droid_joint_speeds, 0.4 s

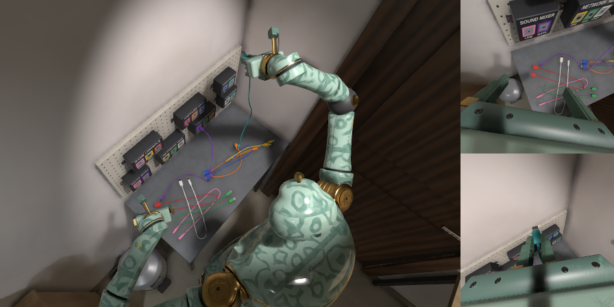R joints 134 37 -79 90 113 -121 98, 541 -226 1473, 81 -14 -57, -17 -99 1, 15. L joints 72 72 -69 136 90 -86 69, 425 254 1061, 47 -18 -87, -35 -94 0, 110. Torso joints 378. Base. Camera 103 288 2103, 29 -36 -89, -63 -77 11

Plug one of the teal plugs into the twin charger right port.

[0.27, -0.39, 0.15, -0.51, -0.32, 0.03, -0.25, 1.00, 0.00, 0.00, 0.00, 0.00, 0.00, 0.00, 0.00, 0.00, 0.000, 0.000, 0.000, 0.000]
